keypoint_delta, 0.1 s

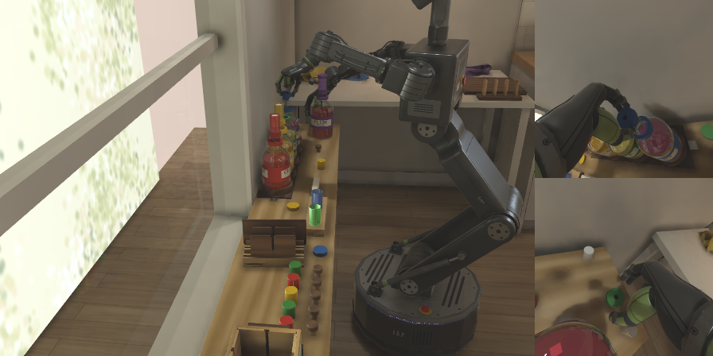R 190 763 2240, -8 98 -16, -52 9 85, 65, tips 15 7 124, 24 87 125, 6 87 125, -10 40 66, -21 40 59. L 57 569 1956, -22 97 -5, 95 23 20, 35, tips 15 -20 124, 24 -70 125, 6 -71 126, -10 -44 56, -22 -42 51. Base. Camera 825, -2 44 90, 100 4 0

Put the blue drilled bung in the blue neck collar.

R500500500500500500500500500t500500500i500500500m500500500l500500500 L501505502487497494515504500t501482496i499509498m500509497r500500500l500500500 B500500500
